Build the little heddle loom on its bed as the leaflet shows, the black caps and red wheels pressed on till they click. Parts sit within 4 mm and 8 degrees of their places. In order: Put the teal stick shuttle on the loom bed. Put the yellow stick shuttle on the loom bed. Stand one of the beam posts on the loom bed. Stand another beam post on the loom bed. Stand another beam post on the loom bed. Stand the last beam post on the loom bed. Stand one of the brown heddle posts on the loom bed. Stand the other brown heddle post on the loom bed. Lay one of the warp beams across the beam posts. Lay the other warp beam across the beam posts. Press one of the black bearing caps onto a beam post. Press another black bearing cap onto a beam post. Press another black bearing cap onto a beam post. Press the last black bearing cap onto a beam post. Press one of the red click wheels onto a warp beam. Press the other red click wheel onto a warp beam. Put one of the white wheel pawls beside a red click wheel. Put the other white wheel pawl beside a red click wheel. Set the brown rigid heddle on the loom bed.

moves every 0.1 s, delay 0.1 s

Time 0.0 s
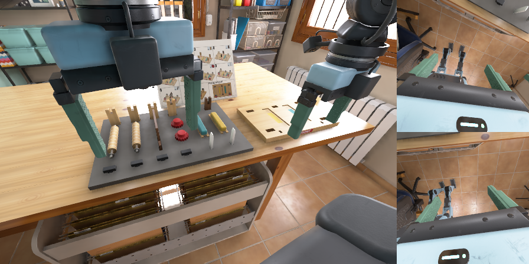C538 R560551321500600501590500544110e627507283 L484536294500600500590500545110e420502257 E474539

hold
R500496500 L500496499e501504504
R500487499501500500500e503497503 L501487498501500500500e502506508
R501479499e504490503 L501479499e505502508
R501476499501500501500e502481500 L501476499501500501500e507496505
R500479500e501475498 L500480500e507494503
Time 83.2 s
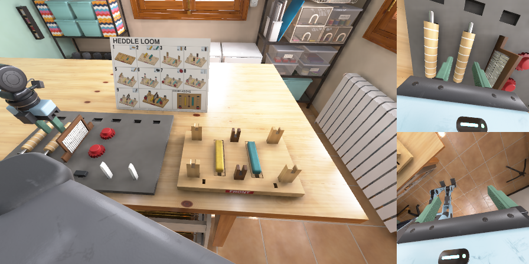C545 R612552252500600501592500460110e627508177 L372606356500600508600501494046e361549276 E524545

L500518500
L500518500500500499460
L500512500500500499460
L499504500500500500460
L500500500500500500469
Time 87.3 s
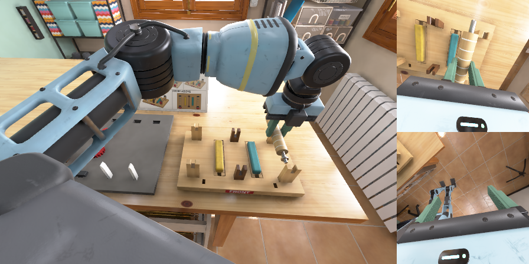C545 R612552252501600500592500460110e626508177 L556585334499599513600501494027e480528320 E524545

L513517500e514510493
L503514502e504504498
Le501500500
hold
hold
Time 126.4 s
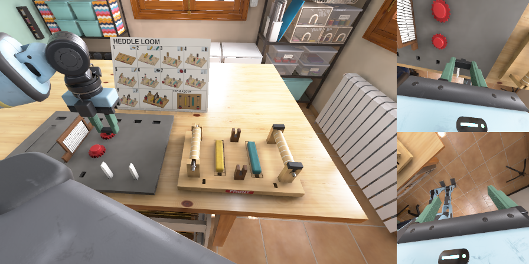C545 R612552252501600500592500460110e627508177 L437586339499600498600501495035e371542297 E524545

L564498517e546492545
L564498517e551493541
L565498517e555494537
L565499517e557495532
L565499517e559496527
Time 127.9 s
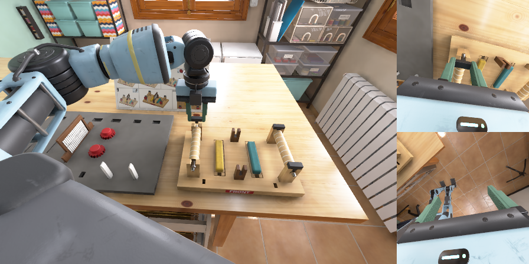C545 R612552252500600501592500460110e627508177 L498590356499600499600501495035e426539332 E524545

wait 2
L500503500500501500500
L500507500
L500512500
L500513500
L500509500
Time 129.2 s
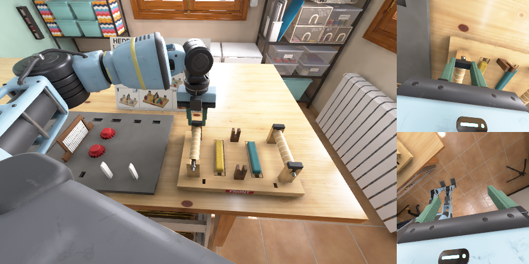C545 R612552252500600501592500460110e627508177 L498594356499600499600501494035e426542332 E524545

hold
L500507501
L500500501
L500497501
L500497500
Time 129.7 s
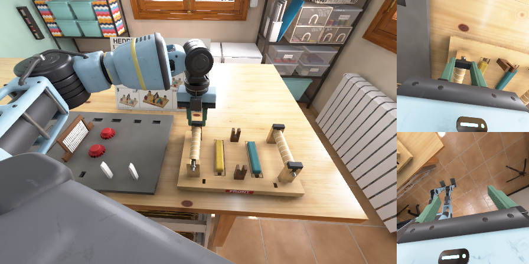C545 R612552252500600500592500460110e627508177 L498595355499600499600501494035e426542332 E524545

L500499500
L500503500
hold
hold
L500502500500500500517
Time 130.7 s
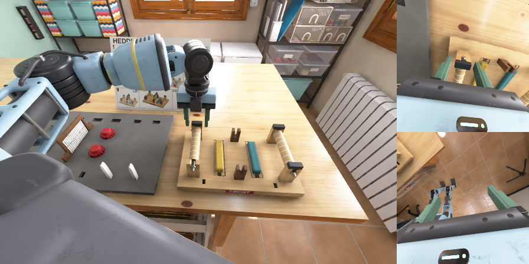C545 R612552252500600501592500460110e627508177 L498595355499600499600501494052e426542332 E524545

L496477499
L484477497
L469486493
L452494490
L440499487
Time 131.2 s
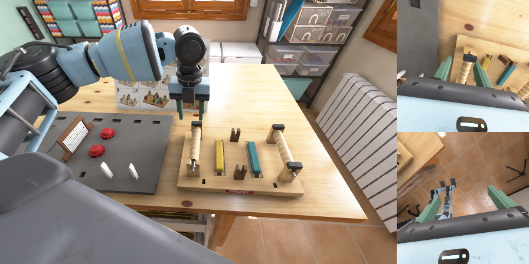C545 R612552252500600500592500460110e627508177 L491587354499600499600501494052e419538330 E524545

L434502486
L433503485e440503468
L434503485e445502464
L434503486
L433503486
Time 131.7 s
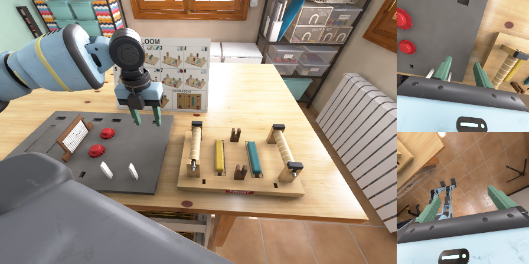C545 R612552252500600501592500460110e627508177 L458587346499600499600501494052e388540315 E524545

L434503485
L433503485
L434503486
L434503486
L434502486
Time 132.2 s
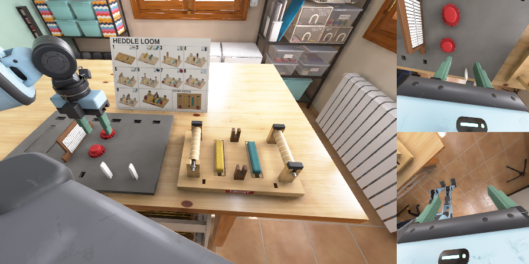C545 R612552252500600501592500460110e627508177 L422588338500600499600500494052e365543288 E524545

L434502485e483508450
L434503485
L435503486
L434503486
L435502486e497504467
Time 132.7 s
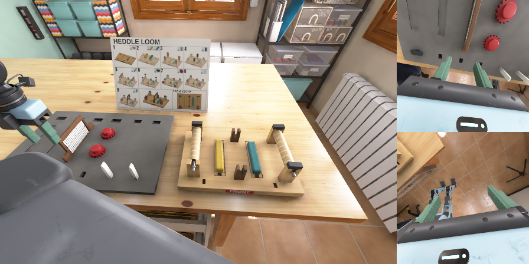C545 R613552252500600501592500460110e627508177 L386590330500600499600500494052e357547261 E524545

L435505486e499506473
L440517487500499501500
L449529489
L467537494
L485539498
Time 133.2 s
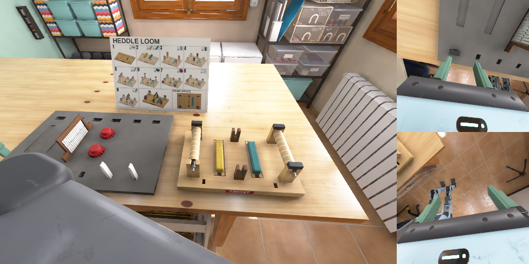C545 R612551252500600501592500460110e627508177 L354596323500600499600500495052e356548247 E524545

L496526500e500504500
L499511501e500504501
hold
hold
hold
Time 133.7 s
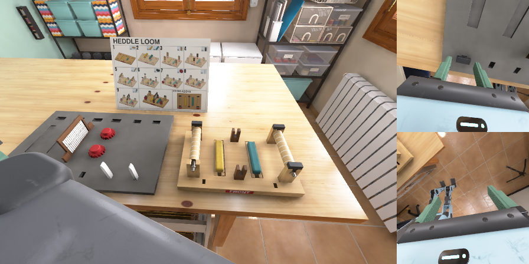C545 R612552252500600501592500460110e627508177 L350608322499600498600501495052e356550246 E524545

hold
L501510499
L502519499500500499460
L501515499500500499460
L500506500500500500460
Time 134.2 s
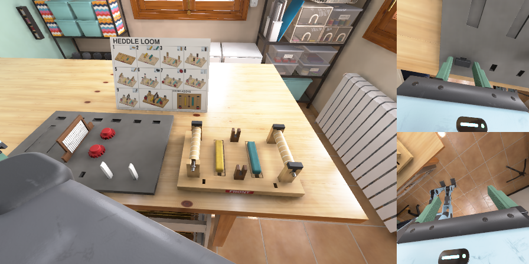C545 R612552252500600501592500460110e627508177 L350613322500600498600500495040e356550246 E524545

L500501500500500500464
L500499500
L500487500
L503474500e500499497
L515466499e500499497
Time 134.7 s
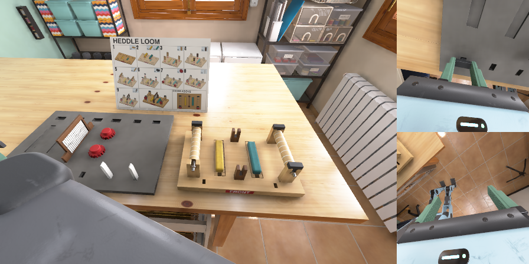C545 R612552252500600500592500460110e627508177 L350609322500600499600500495035e356549246 E524545

L528465499e500498499
L544475500e500499503
L556487500
L562493500
L565494500e500498519
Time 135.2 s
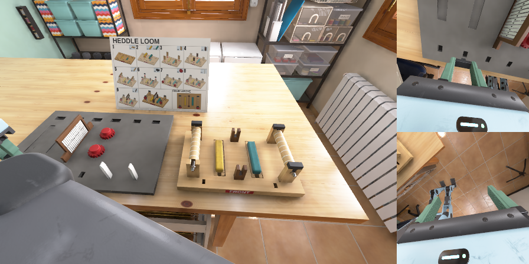C545 R612551252500600500592500460110e627508176 L371596321499600499600501495035e356548247 E524545

L567494499e500500524
L567494499e502498532
L567494499e504496539
L566494499e507496545
L567494499
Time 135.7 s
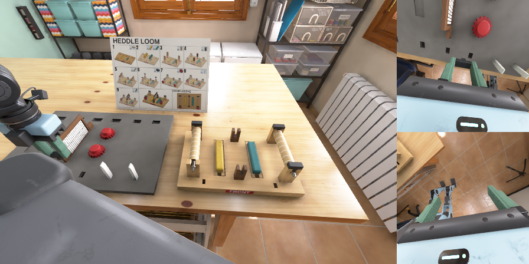C545 R612552252500600500592500460110e627508177 L406593321499600499600501495035e357547261 E524545

L567494499
L568494498
L567494498
L567494497
L566493497e546488559
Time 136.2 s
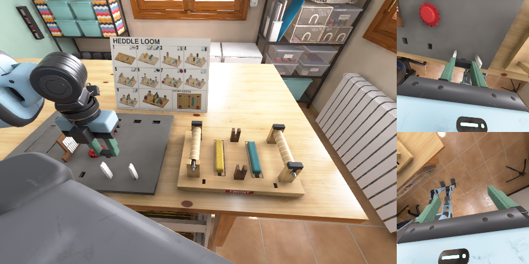C545 R612552252501600500592500460110e627508177 L442589320499600499600501495035e368543292 E524545

L567493496
L567493497
L566493497500500500500
L565493496e565488536
L559494496e560489526
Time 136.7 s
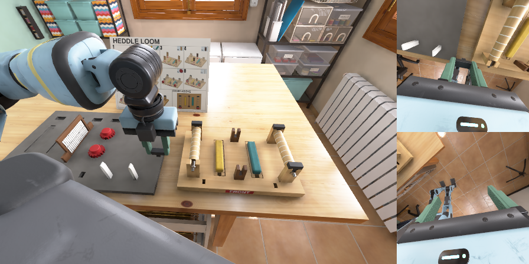C545 R612552252501600500592500460110e627508177 L477586319498600499600501495035e397537321 E524545

L550497497e550492517
L532507498
L516516500
L505514501
L501506501
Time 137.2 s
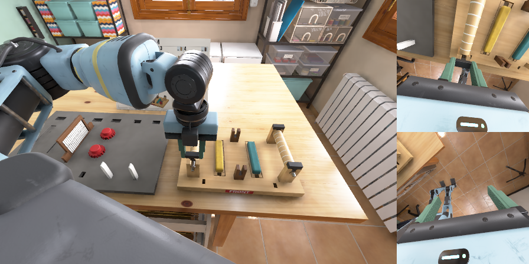C545 R612552252500600500592500460110e627508177 L496589318499600499600501495035e420535330 E524545

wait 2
L500500500
hold
L500501500
L500503500
L500507500500501500500
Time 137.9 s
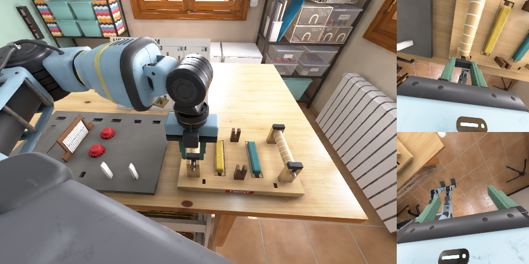C545 R612552252500600501592500460110e627508177 L496590318499600499600501495035e420536330 E524545

L500511500
L500513500
L500509500
hold
hold
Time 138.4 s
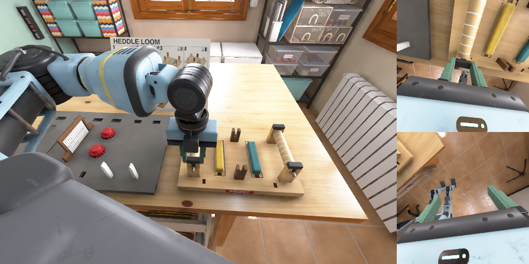C545 R612552252500600501592500460110e627508177 L496594318499600499600501494035e421538331 E524545

hold
L500509501
L500513500
L499515500
hold
L499507501
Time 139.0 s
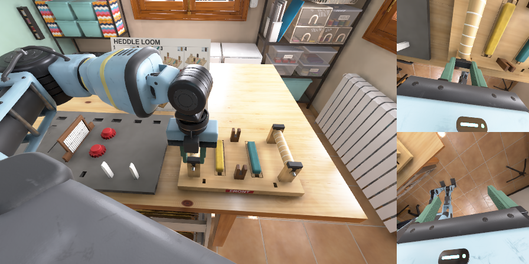C545 R613552252500600501592500460110e627508177 L496594319499600500600501494035e421539331 E524545

L499500501
L500498501
L500498500
L500500500
L500503500
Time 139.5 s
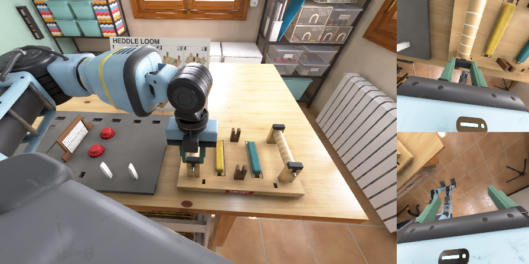C545 R612552252500600501592500460110e627508177 L496594318499600499600501494035e420539330 E524545

hold
hold
L500502500500500500517
hold
hold
